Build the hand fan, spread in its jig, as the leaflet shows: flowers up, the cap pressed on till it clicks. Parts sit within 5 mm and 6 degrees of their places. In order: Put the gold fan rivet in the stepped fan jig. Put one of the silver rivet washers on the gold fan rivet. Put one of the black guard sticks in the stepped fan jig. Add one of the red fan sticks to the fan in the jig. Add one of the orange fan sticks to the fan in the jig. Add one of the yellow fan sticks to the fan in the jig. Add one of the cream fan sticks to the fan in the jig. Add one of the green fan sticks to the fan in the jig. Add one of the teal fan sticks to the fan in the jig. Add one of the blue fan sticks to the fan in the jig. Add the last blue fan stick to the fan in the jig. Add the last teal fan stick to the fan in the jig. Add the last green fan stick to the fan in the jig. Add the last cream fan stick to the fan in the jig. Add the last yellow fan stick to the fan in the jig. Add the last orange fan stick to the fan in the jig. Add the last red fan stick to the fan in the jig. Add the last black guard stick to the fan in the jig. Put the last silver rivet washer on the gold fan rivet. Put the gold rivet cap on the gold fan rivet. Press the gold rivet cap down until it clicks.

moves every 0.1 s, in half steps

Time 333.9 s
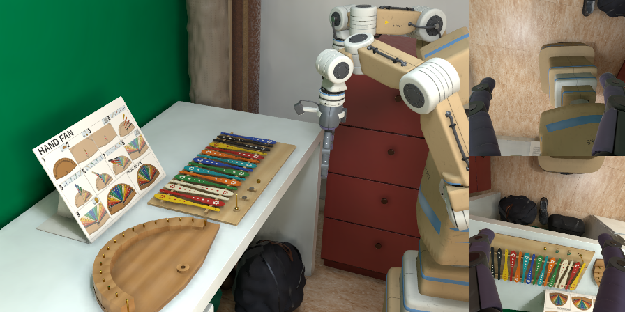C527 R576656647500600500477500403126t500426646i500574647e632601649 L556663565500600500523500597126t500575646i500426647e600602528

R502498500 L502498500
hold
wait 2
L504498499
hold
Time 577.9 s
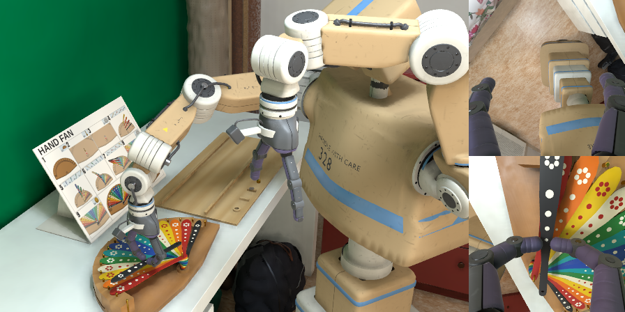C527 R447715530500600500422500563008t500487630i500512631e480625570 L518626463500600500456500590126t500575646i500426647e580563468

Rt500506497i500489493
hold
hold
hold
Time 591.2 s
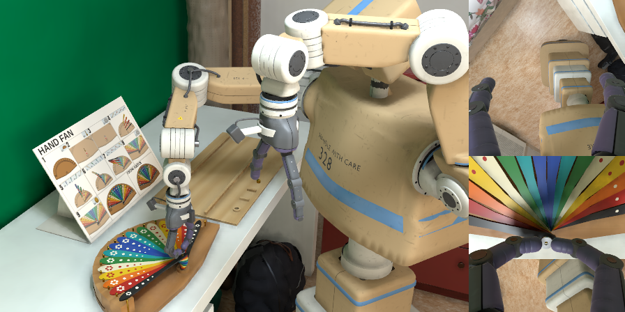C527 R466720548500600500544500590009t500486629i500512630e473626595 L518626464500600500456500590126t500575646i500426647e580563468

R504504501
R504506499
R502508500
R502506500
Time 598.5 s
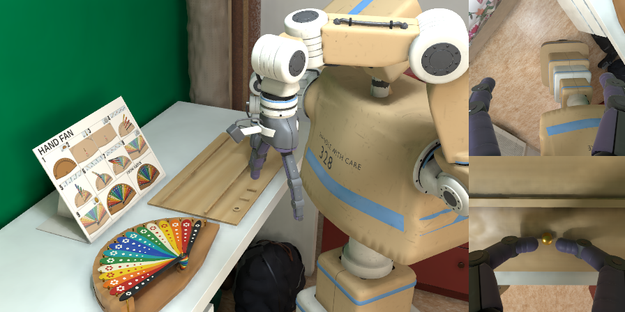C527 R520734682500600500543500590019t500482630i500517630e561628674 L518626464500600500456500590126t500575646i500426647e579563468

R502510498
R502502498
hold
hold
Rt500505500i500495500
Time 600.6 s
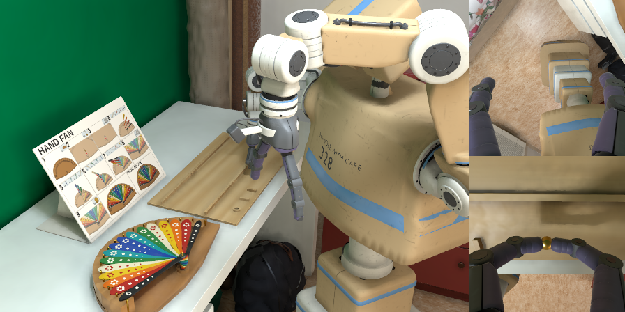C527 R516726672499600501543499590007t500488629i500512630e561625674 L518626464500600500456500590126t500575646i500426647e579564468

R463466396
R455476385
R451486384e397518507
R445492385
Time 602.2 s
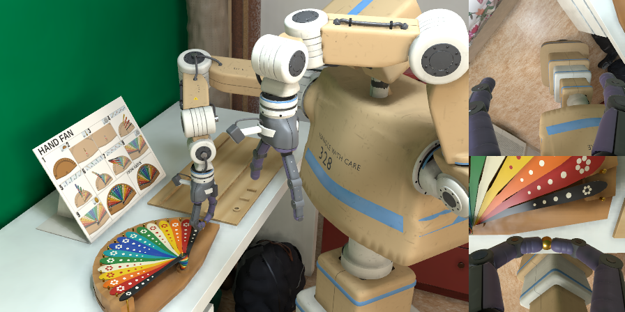C527 R479718571501600501543499590007t500488629i500512630e475625620 L518626464500600500456500590126t500575646i500426647e580563468

R461502386e485502390
R465502397
R472502414
R479502433
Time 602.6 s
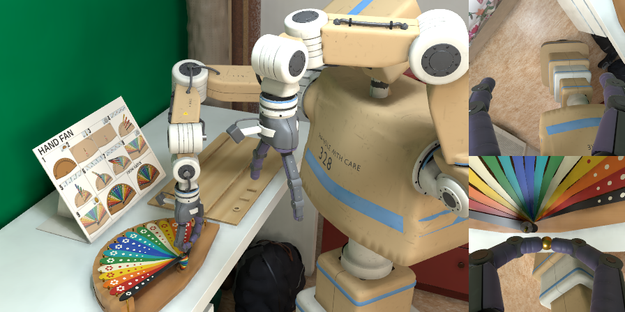C527 R471719550501600501543499590007t500488629i500512630e473625599 L518626464500600500456500590126t500575646i500426647e580563468

R487500455
R494498477
hold
hold
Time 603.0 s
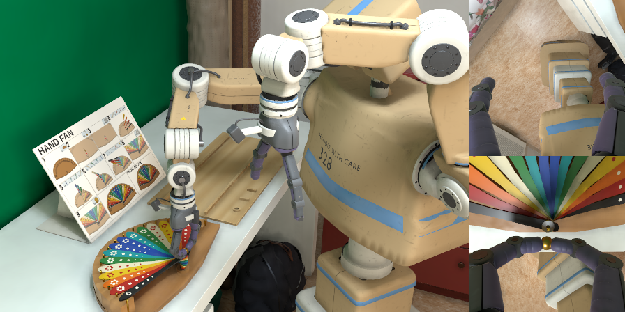C527 R469719546501600501543499590007t500488629i500512630e473626593 L518626464500600500456500590126t500575646i500426647e580563468

hold
R502498500500500502500
hold
R499498504
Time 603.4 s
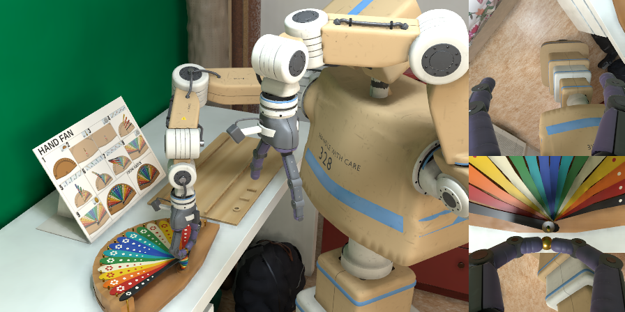C527 R469719546500600500543500590007t500488629i500512630e473626593 L518626464500600500456500590126t500575646i500426647e580563468

R495498505
R493498507
R493500507
R493500507
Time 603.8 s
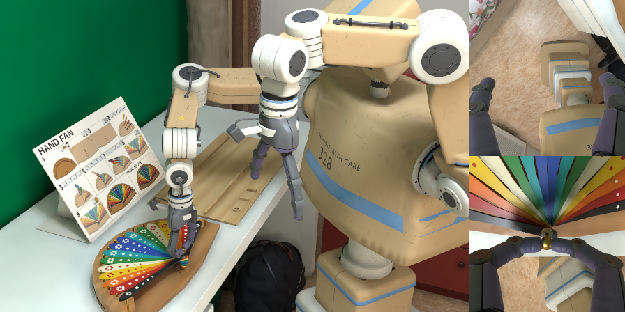C527 R467720547500600500543500590007t500488629i500512630e473626594 L518626464500600500456500590126t500575646i500426647e580563468

R497500504
R500500500
R502502500
R502504500
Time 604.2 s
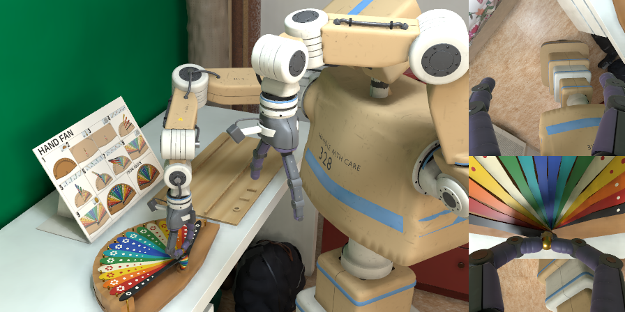C527 R467721547500600500543500590007t500488629i500512630e473627594 L518626464500600500456500590126t500575646i500426647e580563468

R504504501
R504502501
R502502500
hold
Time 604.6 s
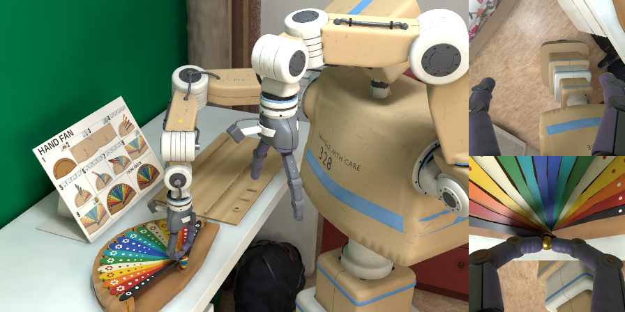C527 R467722547500600500543500590007t500488629i500512630e473628594 L518626464500600500456500590126t500575646i500426647e580563468

R502500500
R502500500
hold
R502496500
hold
R502498500
hold
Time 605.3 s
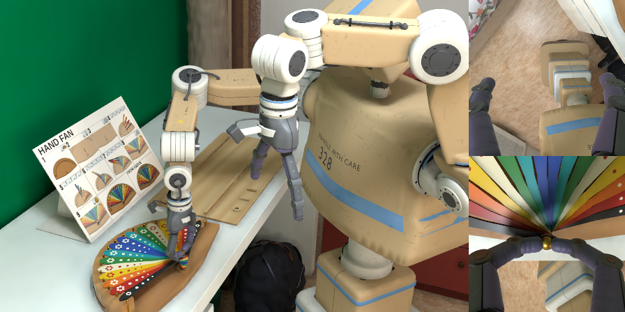C527 R467722547500600500543500590007t500488629i500512630e473628594 L518626464500600500456500590126t500575646i500426647e580563468

hold
hold
Rt500505497i500491495
Rt500501499i500498499
Rt500498500i500501500
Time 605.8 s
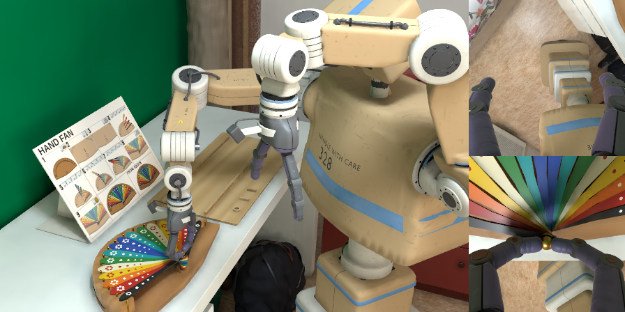C527 R467722547500600500543500590008t500487629i500512630e473628594 L518626464500600500456500590126t500575646i500426647e580563468

Rt500496500i500504500
Ri500503500
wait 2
Rt500500501i500501501
hold
Rt500500501
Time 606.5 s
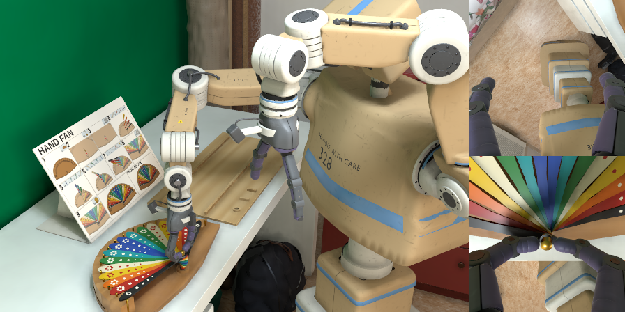C527 R467722547500600500543500590016t500484630i500516631e473628594 L518626464500600500456500590126t500575646i500426647e580563468

R502494500i500501500
R502488500t500499500
R502482500
R504480501
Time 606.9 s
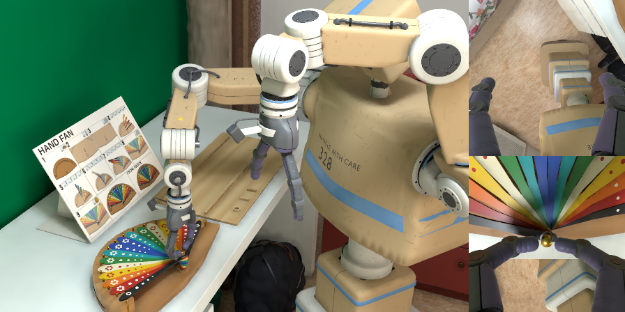C527 R467720547500600500543500590017t500483630i500516631e473627594 L518626464500600500456500590126t500575646i500426647e580563468

R504482501
hold
hold
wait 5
Rt500505500i500495500
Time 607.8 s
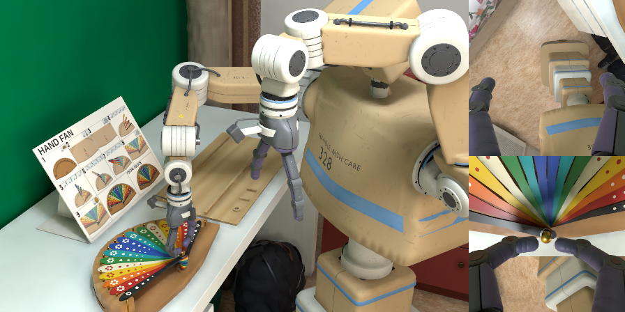C527 R467719547500600500543500590017t500483630i500516631e473626595 L518626464500600500456500590126t500575646i500426647e580563468

hold
Rt500505500i500495500
Rt500504500i500495500
Ri500495500
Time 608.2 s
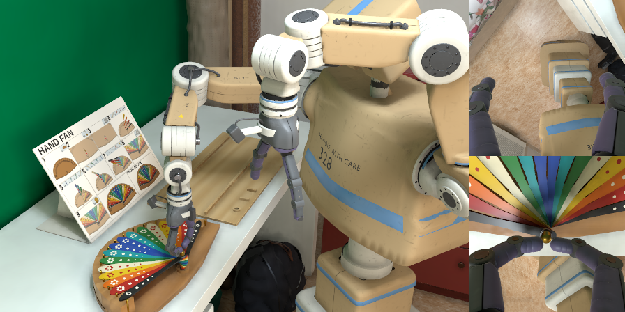C527 R467719547500600500543500590006t500488630i500511631e473626595 L518626464500600500456500590126t500575646i500426647e580563468

Rt500503500i500495500
Rt500504500i500495500
Rt500504500i500496500
R502498500t500504500
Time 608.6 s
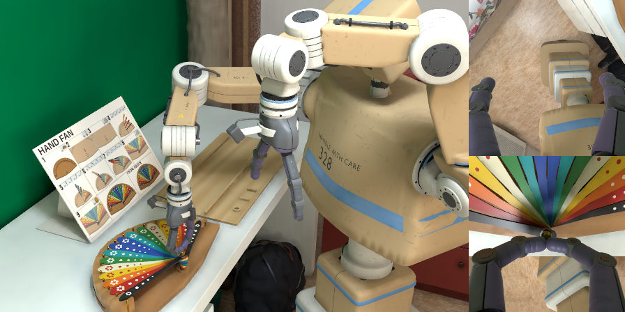C527 R467719547500600500543500590000t500492630i500506631e473626595 L518626464500600500456500590126t500575646i500426647e580563468

R502502500t500502498i500496497
R502506500i500495497
R504508501t500504497i500491495
R504510501t500509495i500485491
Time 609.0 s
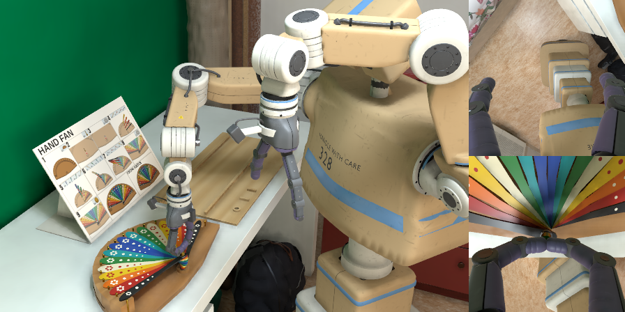C527 R467719547500600500543500590000t500493629i500505630e473626595 L518626464500600500456500590126t500575646i500426647e580563468

R504512501t500512493i500481487
hold
R504510503
hold
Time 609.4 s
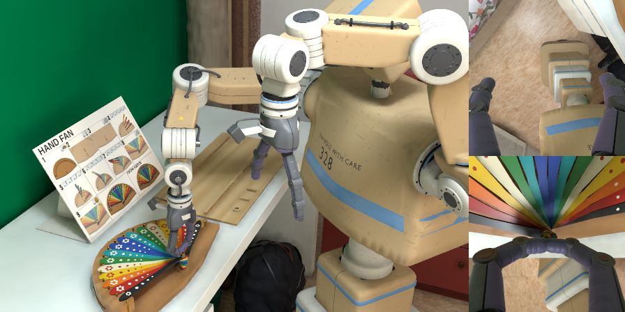C527 R467720547500600500543500590000t500494628i500505629e473627594 L518626464500600500456500590126t500575646i500426647e580563468

R504504503
R504496503
R504492503
R502488500
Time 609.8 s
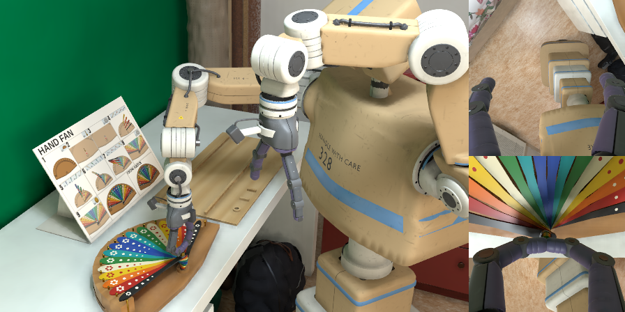C527 R467720547500600500543500590000t500494629i500504629e473626595 L517626464500600500456500590126t500575646i500426647e580563468

Rt500511493
hold
hold
R504490501
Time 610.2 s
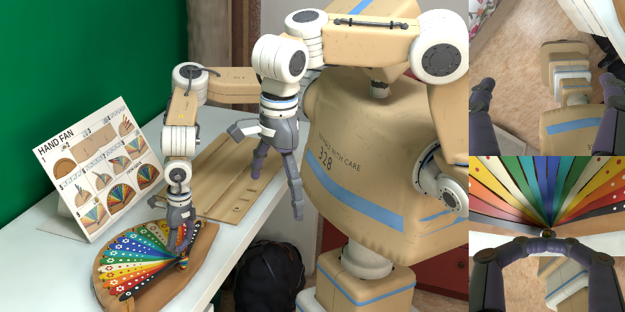C527 R467719547500600500543500590000t500494629i500504629e473626595 L518626464500600500456500590126t500575646i500426647e580563468

R506482503t500506495i500487491
R513472508t500492500i500505499e501478508
R526464517t500479502i500522501e501464516
R546458530t500478501i500526502e503462527
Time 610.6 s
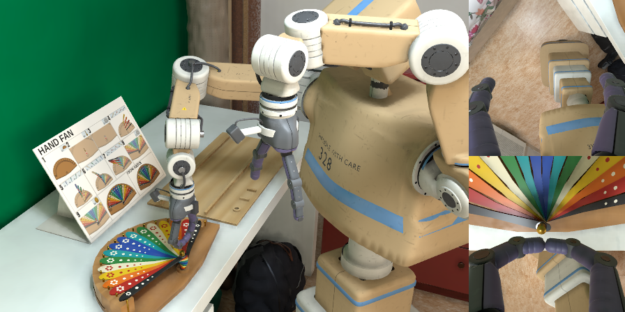C527 R469714549500600500543500590006t500486629i500509629e473621597 L518626464500600500456500590126t500575646i500426647e580563468

R560454541t500482501i500522502e506456538
R571454549500500498500e509454540
R576454552t500497500i500504500e511456541
R571458549e510470536
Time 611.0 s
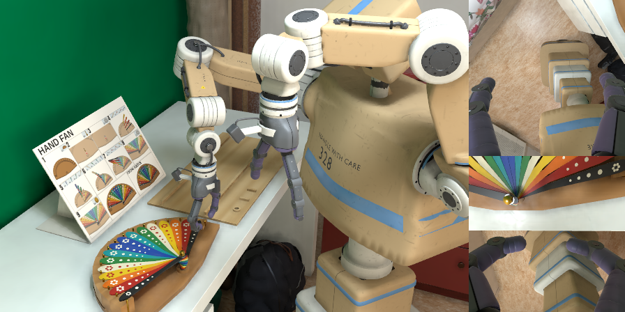C527 R483704559499600499543501590045t500468630i500530631e475611606 L518626464500600500456500590126t500575646i500426647e580563468

R562464543
R546474530
R529482517
R517490509
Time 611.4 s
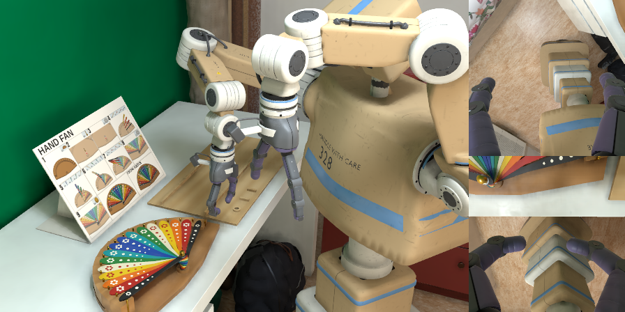C527 R493699566500600500543501590045t500469630i500530631e477608611 L518626464500600500456500590126t500575646i500426647e580563468

hold
hold
hold
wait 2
R503496496
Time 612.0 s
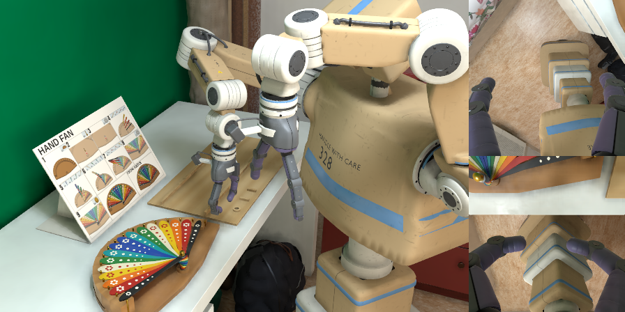C527 R494698566500600500543500590045t500469630i500530631e477607612 L518626464500600500456500590126t500575646i500426647e580563468

hold
hold
hold
hold
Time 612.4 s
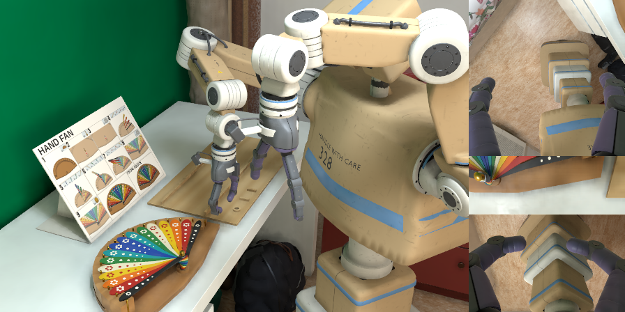C527 R494698566500600500543500590045t500469630i500530631e477607611 L518626464500600500456500590126t500575646i500426647e580563468

hold
hold
hold
hold
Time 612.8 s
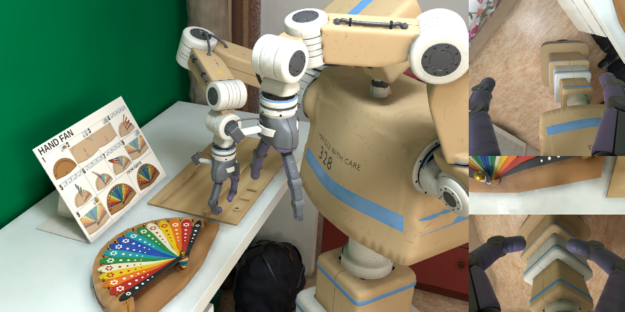C527 R493698566500600500543500590045t500469630i500530631e477607611 L518626464500600500456500590126t500575646i500426647e580563468

done
